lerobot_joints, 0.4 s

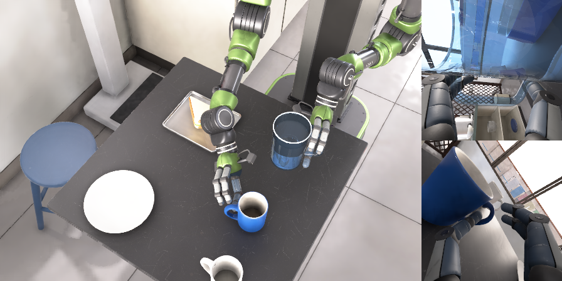R joints -14 30 51 47 -46 -26, 790 62 77, 85 53 -4, 30 -41 86, 33, tips 0 -25 145, 12 24 146, -12 24 146. L joints -15 -12 121 -16 -69 32, 578 190 147, 96 24 -13, -10 -14 -99, 83, tips 0 62 146, 12 -39 145, -12 -39 146. Torso joints 541. Camera 1285 346 1212, -46 -32 -83, -54 84 -2
{"right_j1.pos": -14.2, "right_j2.pos": 30.4, "right_j3.pos": 51.0, "right_j4.pos": 47.4, "right_j5.pos": -46.3, "right_j6.pos": -25.8, "right_grip.pos": 26, "right_thumb_x.pos": 0.0, "right_thumb_y.pos": -25.4, "right_thumb_z.pos": 145.3, "right_index_x.pos": 11.5, "right_index_y.pos": 24.4, "right_index_z.pos": 146.4, "right_middle_x.pos": -11.5, "right_middle_y.pos": 24.4, "right_middle_z.pos": 146.5, "left_j1.pos": -14.6, "left_j2.pos": -11.6, "left_j3.pos": 121.2, "left_j4.pos": -16.1, "left_j5.pos": -69.4, "left_j6.pos": 32.0, "left_grip.pos": 66, "left_thumb_x.pos": 0.0, "left_thumb_y.pos": 61.7, "left_thumb_z.pos": 146.4, "left_index_x.pos": 11.5, "left_index_y.pos": -39.0, "left_index_z.pos": 145.5, "left_middle_x.pos": -11.5, "left_middle_y.pos": -38.6, "left_middle_z.pos": 145.6, "t1.pos": 540.8}

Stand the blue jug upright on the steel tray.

{"right_j1.pos": -14.5, "right_j2.pos": 31.7, "right_j3.pos": 48.8, "right_j4.pos": 47.8, "right_j5.pos": -45.6, "right_j6.pos": -26.3, "right_grip.pos": 25, "right_thumb_x.pos": 0.0, "right_thumb_y.pos": -22.9, "right_thumb_z.pos": 145.3, "right_index_x.pos": 11.5, "right_index_y.pos": 22.0, "right_index_z.pos": 146.4, "right_middle_x.pos": -11.5, "right_middle_y.pos": 22.0, "right_middle_z.pos": 146.4, "left_j1.pos": -14.3, "left_j2.pos": -11.7, "left_j3.pos": 121.6, "left_j4.pos": -15.2, "left_j5.pos": -69.5, "left_j6.pos": 32.1, "left_grip.pos": 54, "left_thumb_x.pos": 0.0, "left_thumb_y.pos": 37.7, "left_thumb_z.pos": 148.4, "left_index_x.pos": 11.5, "left_index_y.pos": -25.1, "left_index_z.pos": 145.1, "left_middle_x.pos": -11.5, "left_middle_y.pos": -27.4, "left_middle_z.pos": 145.5, "t1.pos": 541.0}
